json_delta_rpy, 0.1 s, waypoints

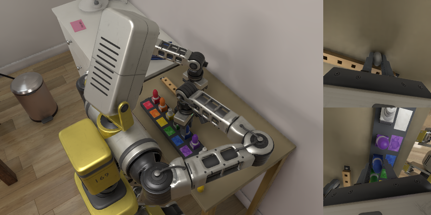R 306 -9 73, 0 0 -100, -92 -39 0, 37. L 474 153 17, 0 0 -100, 13 -99 0, 23. Base. Camera -85 -517 962, 32 56 -76, 83 -55 -6

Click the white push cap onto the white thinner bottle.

{"right": {"position": {"x": 0.0, "y": 0.0, "z": 3.5}, "rotation": {"roll": 0.3, "pitch": 0.1, "yaw": -0.3}}, "left": {"position": {"x": -1.0, "y": -1.5, "z": 3.0}, "rotation": {"roll": -0.2, "pitch": -0.1, "yaw": -0.3}, "grip": 0.00}}
